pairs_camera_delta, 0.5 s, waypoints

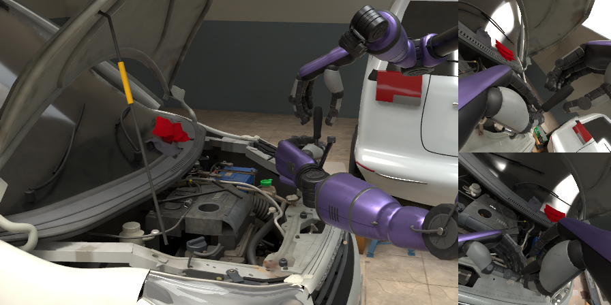R 283 -113 1905, 3 95 31, -91 -11 40, 56, tips 27 41 218, 36 122 220, 7 123 220, -22 124 213, -48 128 191. L 280 -24 1928, 55 -22 80, 83 23 -50, 9, tips 26 -65 218, 36 -100 220, 6 -99 219, -22 -94 213, -48 -97 191. Camera 726, 1 -96 -27

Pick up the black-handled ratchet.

R: position x=+0 y=+0 z=+0 rotation rx=-0.4 ry=-0.1 rz=+0.4 grip=-16 thumb thumb_x=+0 thumb_y=+8 thumb_z=+0 index index_x=+0 index_y=-11 index_z=+0 middle middle_x=+0 middle_y=-11 middle_z=+0 ring ring_x=+0 ring_y=-9 ring_z=+0 little little_x=+0 little_y=-8 little_z=+0 | L: position x=+0 y=+0 z=+1 rotation rx=-0.3 ry=-0.2 rz=+0.1 grip=-9 thumb thumb_x=+4 thumb_y=-33 thumb_z=-12 index index_x=-1 index_y=+19 index_z=-7 middle middle_x=+1 middle_y=+11 middle_z=-6 ring ring_x=+0 ring_y=+0 ring_z=+0
